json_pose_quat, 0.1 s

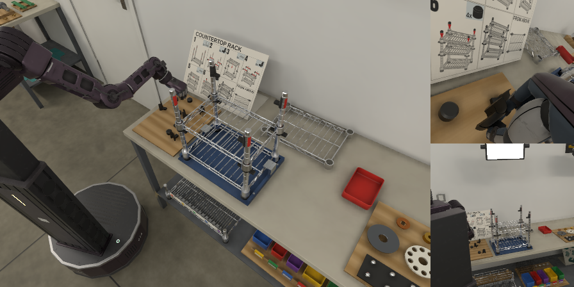R 468 -462 86, 7 -1 -100, 1 -100 1, 3, tips 13 28 104, 13 50 106, 5 37 54, -8 34 48, -18 34 44. Base. Camera -460 -921 934, 61 21 -76, 25 -97 -6
{"arm": {"position": [0.468, -0.462, 0.086], "rotation": [0.006, 0.999, 0.007, 0.034], "gripper": 0.003, "thumb": [0.013, 0.028, 0.104], "index": [0.013, 0.050, 0.106], "middle": [0.005, 0.037, 0.054], "ring": [-0.008, 0.034, 0.048], "little": [-0.018, 0.034, 0.044]}, "base": [0.000, 0.000, 0.000]}

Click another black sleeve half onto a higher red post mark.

{"arm": {"position": [0.464, -0.485, 0.125], "rotation": [0.042, 0.996, 0.049, 0.060], "gripper": 0.000, "thumb": [0.014, 0.037, 0.101], "index": [0.014, 0.041, 0.102], "ring": [-0.008, 0.035, 0.048], "little": [-0.018, 0.035, 0.043]}}
